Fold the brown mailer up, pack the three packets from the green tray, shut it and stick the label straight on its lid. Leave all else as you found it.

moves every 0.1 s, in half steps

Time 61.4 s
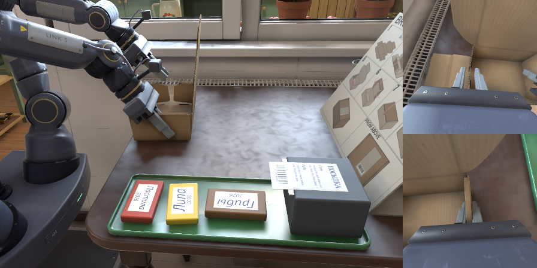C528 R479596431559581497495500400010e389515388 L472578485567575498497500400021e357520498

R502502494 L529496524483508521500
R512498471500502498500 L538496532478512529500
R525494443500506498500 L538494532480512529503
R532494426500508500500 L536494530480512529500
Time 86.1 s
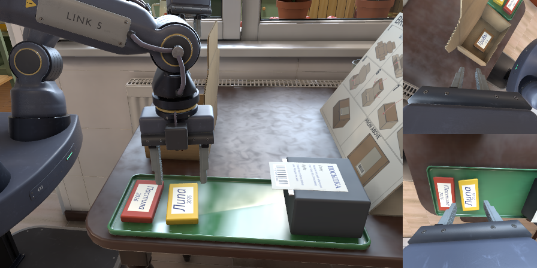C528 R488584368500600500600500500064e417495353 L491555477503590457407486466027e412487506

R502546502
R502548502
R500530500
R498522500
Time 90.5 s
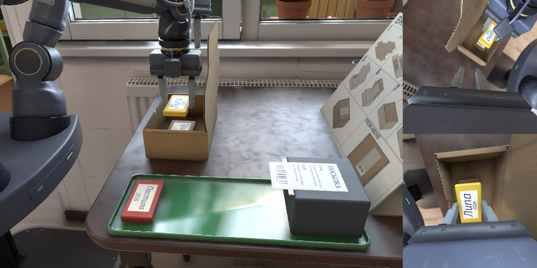C528 R483582436499600500599501485053e426499386 L491555478503590457407486466027e412487506

R498576500
R498546496
R498524498
R498520498500500500510
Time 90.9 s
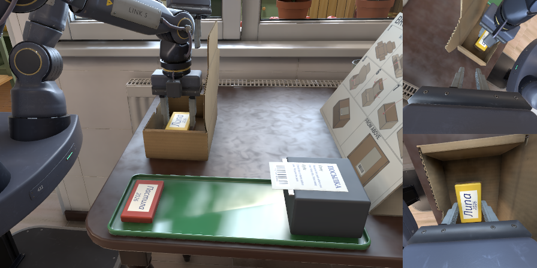C528 R483592435499600500599501486053e429502387 L491555478503590457407486466027e412487506

R498514498
hold
hold
hold
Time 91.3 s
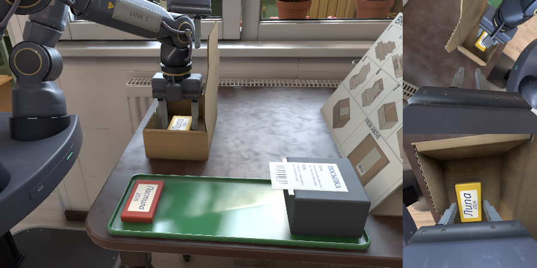C528 R483593435499600500599501485063e430502387 L491555478503590457407486466027e412487506

hold
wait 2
R498452498
R498410496500502498508
R493400480500506498500
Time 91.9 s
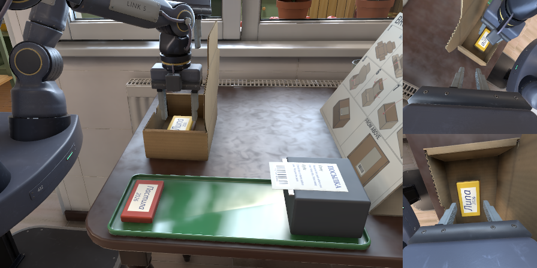C528 R483584435500600500599500485063e427500386 L491555478503590457407486466027e412487506

R487428455500510500524
R478458423500514502500
R472480400500520500536
R468492388500522500500
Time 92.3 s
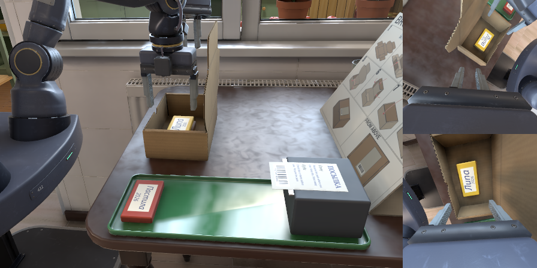C528 R480574421500600500597500475097e419493376 L491555477502590457407486466027e412487506

R470494392500524500513
R475496408500526502500
R482496429498530502500
R487498445498536500500
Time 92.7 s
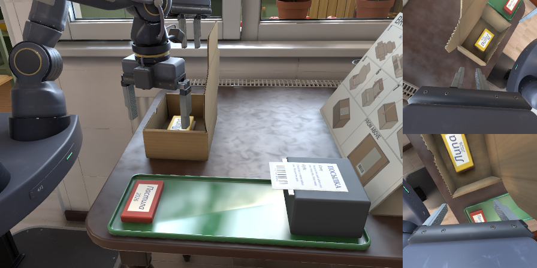C528 R475574402500600500591501458110e410488366 L491555477503590457407486466027e412487506

R490498459500538500500
R492498465500538500500
R494498466500540500500
R494500466500540500500
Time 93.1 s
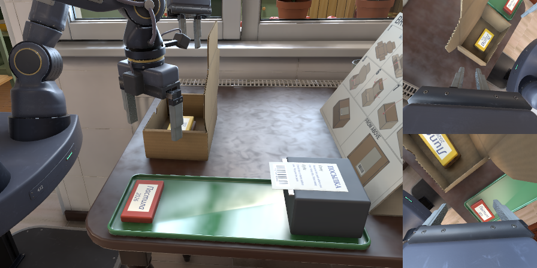C528 R473573395500600500576500435110e407487364 L491555477503590457407486466027e412487506

R494500466500540500500
R492498465500540500500
R492498465500540500500
R492498465500540500500
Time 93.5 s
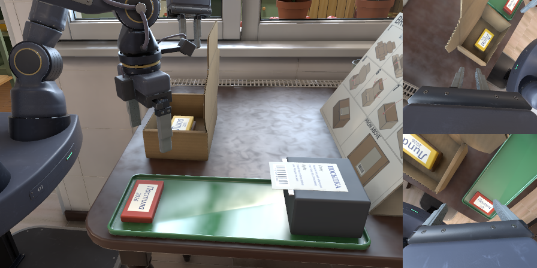C528 R472573388500600500554500416110e404486362 L491555477503590457407486466027e412487506

R494498466500540500500
R494498466500540500500
R494500466498540500500
R492500465498540500500
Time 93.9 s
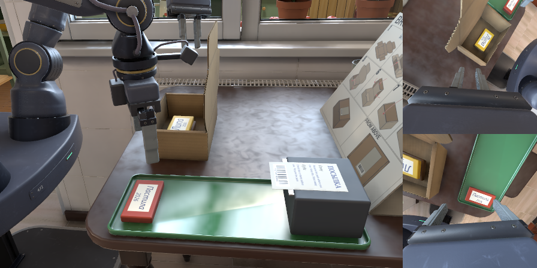C528 R471573381500600500528500404110e401485361 L491555477503590457407486466027e412487506

R492498465500538500500
R494498466500538500500
R494502468500538500500
R494516472500534500500
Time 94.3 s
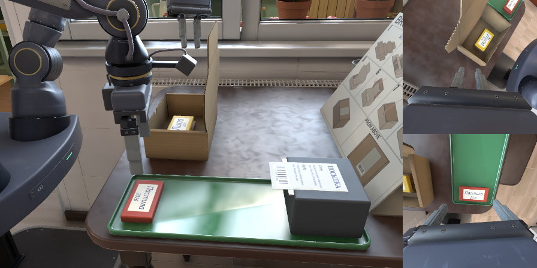C528 R470574374500600500501500400110e399484360 L491555477503590457407486466027e412487506

R495536476500528500500
R497568486500516500500
R498590494
R496570500
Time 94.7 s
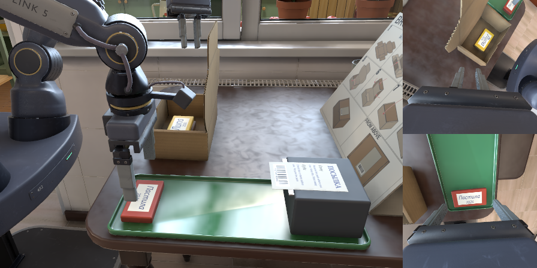C528 R470586371500600500487500401110e404486360 L491555477503590457407486466027e412487506

R498528500
hold
hold
hold
R496500500
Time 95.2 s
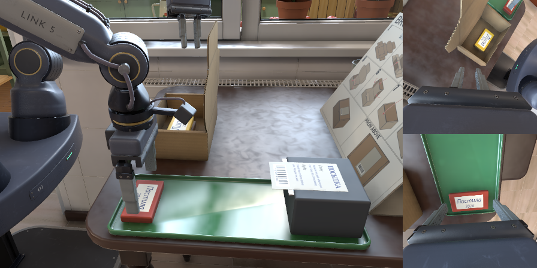C528 R470590371500600500488500401110e406487360 L491555477503590457407486466027e412487506

R494502502
R492504502
R494508500
R498510500
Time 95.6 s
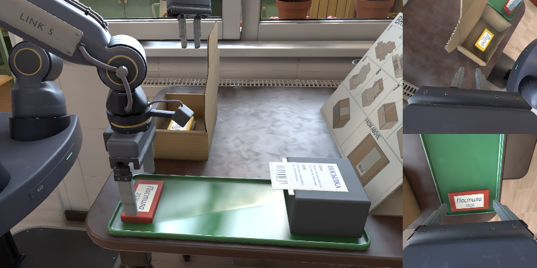C528 R469591371500600500488500401110e406487360 L491555477503590457407486466027e412487506

R500512500
R498510500
R498510498
R498510498
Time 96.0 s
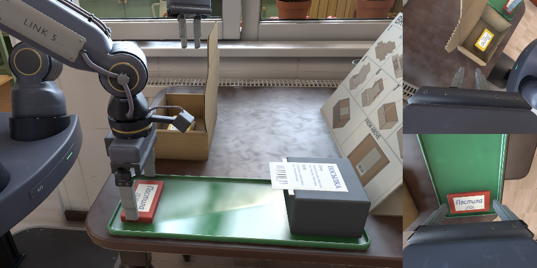C528 R469594371500600500488500401110e407487361 L491555477503590457407486466027e412487506

R498512500
R498512500
R498512500e510502509
R498510500
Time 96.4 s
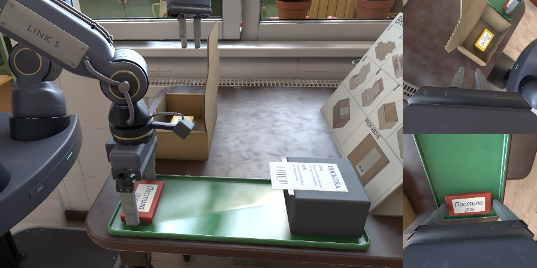C528 R469597371500600500488500401110e409488361 L491555477503590457407486466027e412487506

R498508502
R498504500
hold
R498498498500500500492
hold
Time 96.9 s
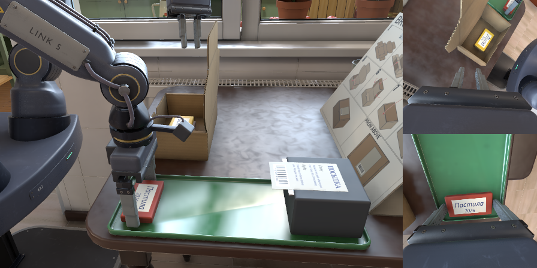C528 R469597371500600500488500401110e409488362 L491555477503590457407486466027e412487506

hold
hold
R500500500500500500492
hold
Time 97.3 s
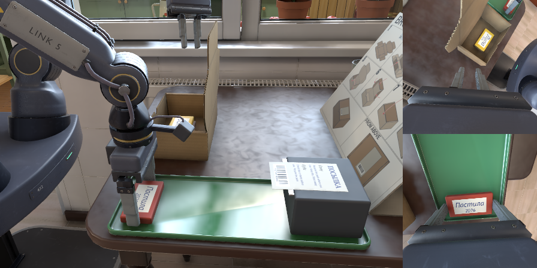C528 R469597371500600500488500401105e409488362 L491555477503590457407486466027e412487506

hold
hold
R498458500 L513490491490510495500
R498416500 L525484483482522491500
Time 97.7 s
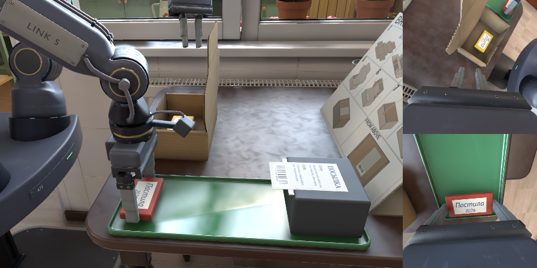C528 R469592371500600500488500401105e408488362 L493554476502589454405487470027e413488507

R500388500 L533480478477526489500
R500396506 L531480476476526491500
R504426536 L533480478476526491500
R510460571 L533480478477526489503
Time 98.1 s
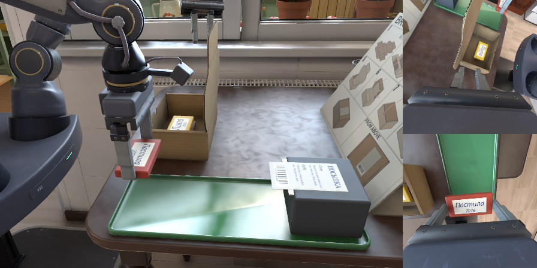C528 R470575376500600500488500401105e399484361 L500550472498580440401490491027e422492508

R515486593500502500500 L533482480477526489500
R516494601 L531480478478526491500
R518496605500502500500 L531480478478526491500
R516498603500502500500 L529484476478524491500
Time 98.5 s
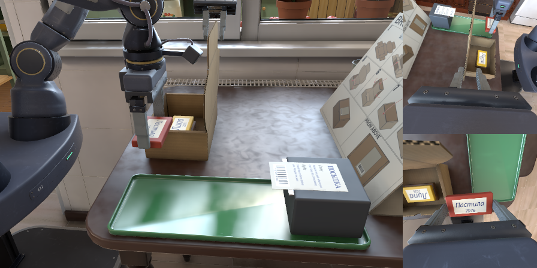C528 R474574396499600499486499401105e405485369 L507546468491570429401497510030e432499509

R518500605 L516504469484516493500
R522502605 L500524460
R524502602 L490534455
R524502602 L491536455500500500497
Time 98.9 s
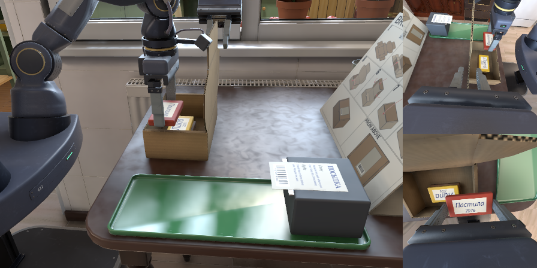C528 R478574418499600499486499401105e413488381 L507551460489567426401500515030e436502509

R526502600 L492536458
R525508594 L492536458
R516536569502502498500 L490536455
R508564535 L490534459
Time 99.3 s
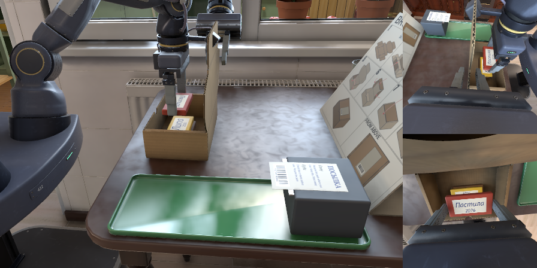C528 R483579435500600500485500401105e420495393 L506559451488567426401500515027e437502507

R501560510 L494522472
R500540502500500500500 L497508488
R498524498
R498520498
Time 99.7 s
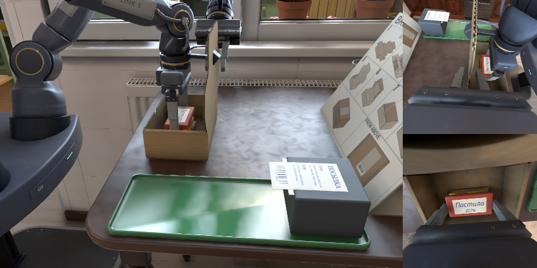C528 R483588435500600500485500401105e423498395 L506561449488567426401500515027e438503507

R498510498
hold
hold
R498498498
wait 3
R498500496
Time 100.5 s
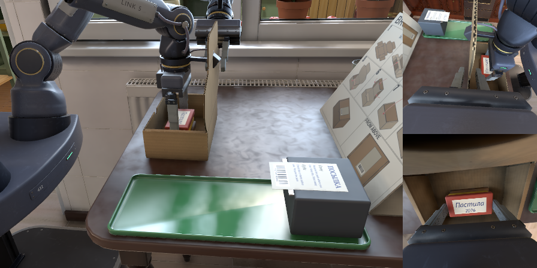C528 R483589435500600500485500401105e423498396 L506561449488567426401500515027e438503507

hold
hold
hold
R498498500500500500510 L498498498500500500473
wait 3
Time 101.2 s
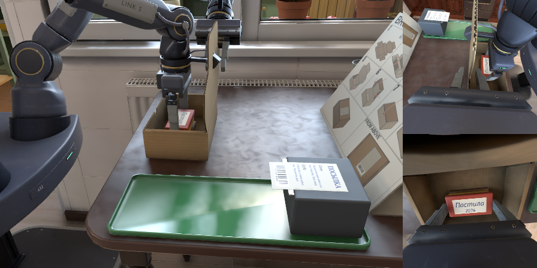C528 R483589435499600500485500401108e424498396 L506561449488567426401500515020e438503506

hold
R498498498
hold
hold
R498492498
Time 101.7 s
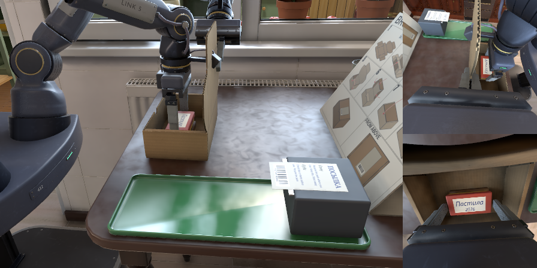C528 R483589435499600500485500401110e424498396 L506561449488567426401500515003e438503506

R498454498
R498416498502498498495
R496418492502488496500
R495450482502478496489
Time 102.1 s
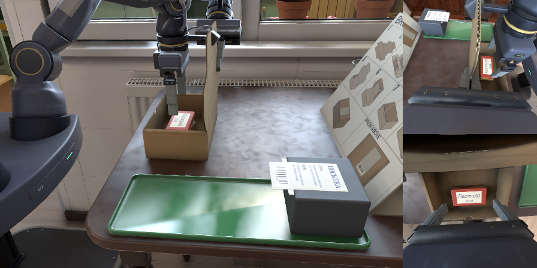C528 R483576434501600501490501400105e420495393 L506561449489567426401500515002e438503506

R495476474504468494500
R496488470506464492494
R494492470506462492500
R494492470504462492494
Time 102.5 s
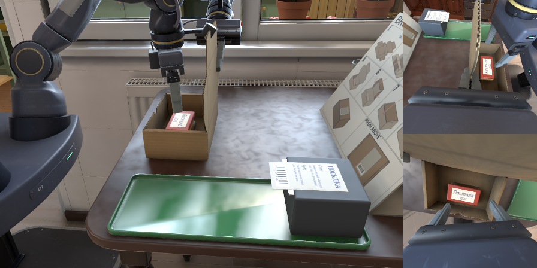C528 R482573428505600506516505401088e417491385 L506561449488567426401500515002e438503506

R494492470504462492500
R494494468506462492494
R494492470506462492500
R494492470506464492494
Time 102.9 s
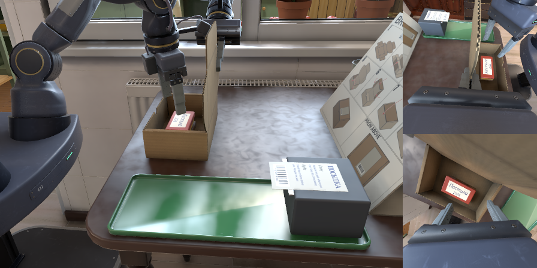C528 R481572422508599511542507410076e414489376 L506561449488567426401500515002e438503506

R494492472504464492500
R494494470504462492494
R494494470506462492500
R494492470506462492494
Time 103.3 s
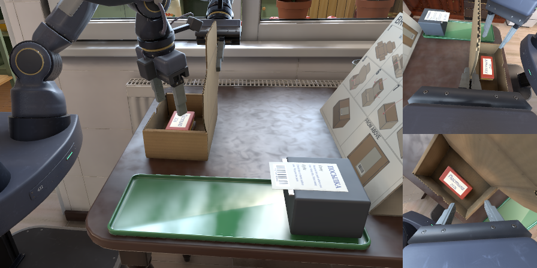C528 R481571416510598518565507424064e411488368 L506561449488567426401500515002e438503506

R494492472506464492500
R494492472504462492494
R494494470504462492500
R494494470506462492493
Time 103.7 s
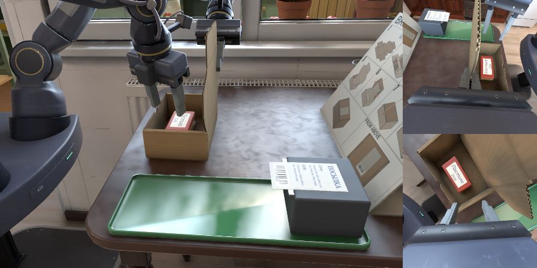C528 R480570410510597524583505445051e409488361 L506561449488567426401500515002e438503507

R496492470506462492500
R496492470506462492494
R494492470504462492500
R494492470506464492494
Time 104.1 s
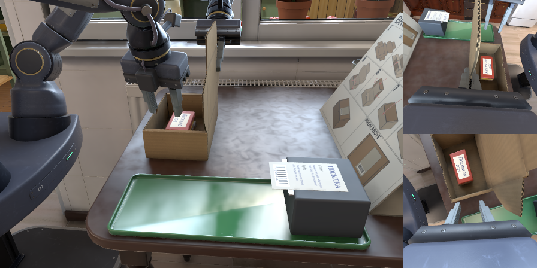C528 R479568404507595530595502469039e407489355 L506561449488567426401500515002e438503507

R500490466508468492500
R511486455512472493493
R529476440522484493500
R550470427528494494500
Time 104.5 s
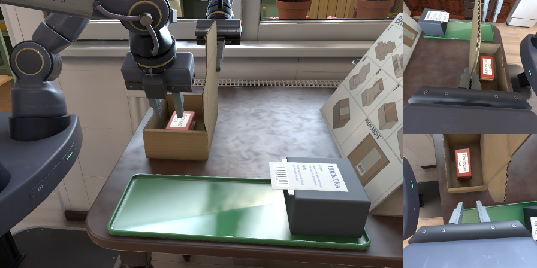C528 R483565394506590543599500485031e406491348 L506561449488567426401500515002e438503506

R574478440524498497500
R594490459514500499500
R607498478508500498500
R603500488506500498500
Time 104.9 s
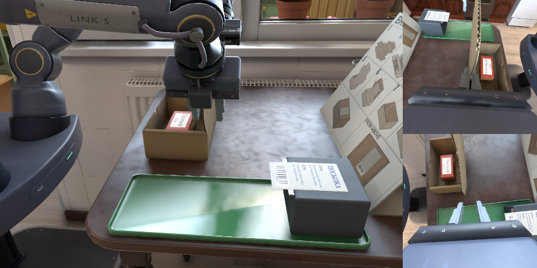C528 R503563386507585552599501485031e419501344 L506561449488567426401500515002e438503507

R565500516
R524498541
R497496554
R485498549500502498516
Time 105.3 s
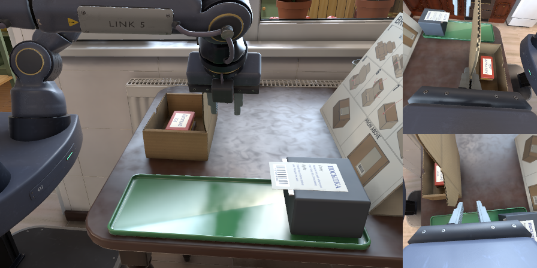C528 R508563394507585553599501486031e427506349 L506561449489567426401500515002e438503507

R468498536508502496500
R454498527518500497522
R454498529524500497500
R460498542526500497520
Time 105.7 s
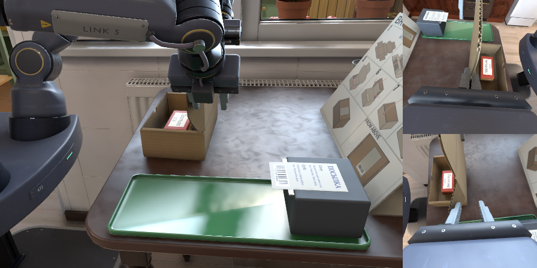C528 R500563400509578562599500485049e421502345 L505561449487567427401499517003e438503506

R467498554524500497500
R475496559522500497485 L500498498500494498500
R487496559520498497500
R499498558520500497472
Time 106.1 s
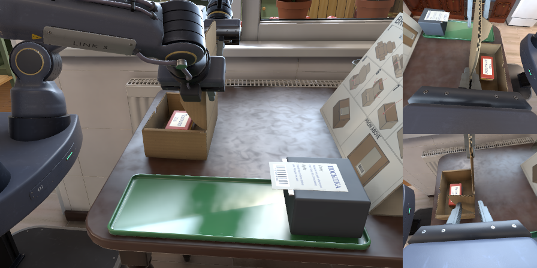C528 R496562412510567573599500485032e419502342 L506561449489567426401500515003e437503507

R517500555516500497500
R525500548512500499500 L498498496
R518498535508498498493
R507500512504500498486
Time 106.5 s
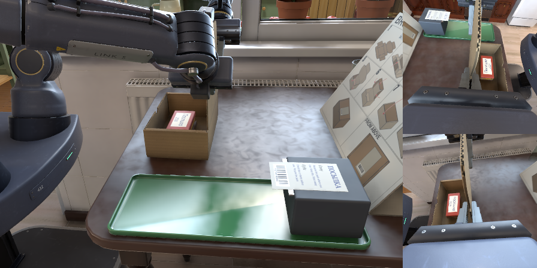C528 R501563419511562578599500485008e424506343 L506561450489567427401500515003e437502507

hold
R500498504
hold
R500498504500502500500
hold
hold
L496498494500500500517
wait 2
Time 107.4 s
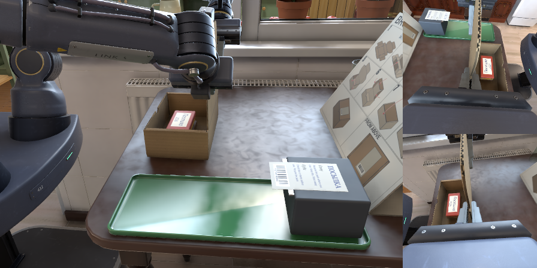C528 R501563419511562578599500486008e424506343 L506561450489567427401500515002e437503507

hold
hold
hold
L500494506502500500500
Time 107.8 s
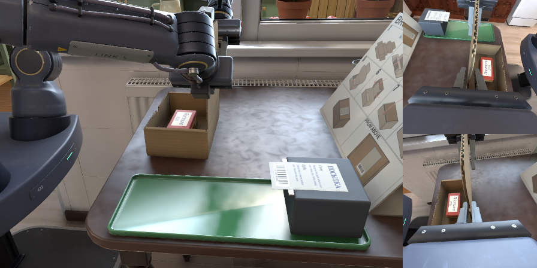C528 R501563419511562578599500485008e424506344 L506561449489567427401500515019e437502507

L504470534506500498500
L508444567510500499504
L511428587514500497500
L517432583516500497510
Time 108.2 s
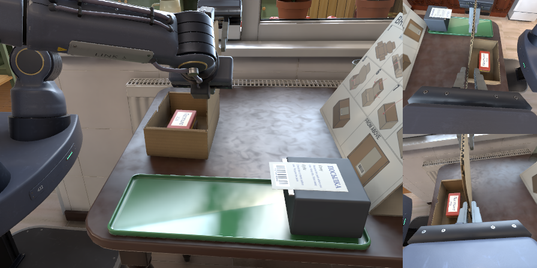C528 R501563419511562578599500485008e424506343 L508550463490573432401500515019e436501507

L547456551520500497500
L576490510524500497500
L563526488522500497500
L525550487514500499500
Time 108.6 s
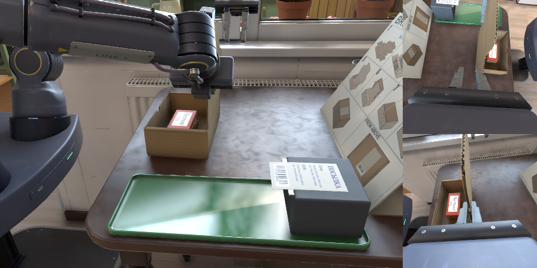C528 R501563419511561578599501485008e424506343 L520550466491582443401500515029e446508501

L496562494508500498500
L492566496508500498511
L480548499504500498500
L464532502496500500512
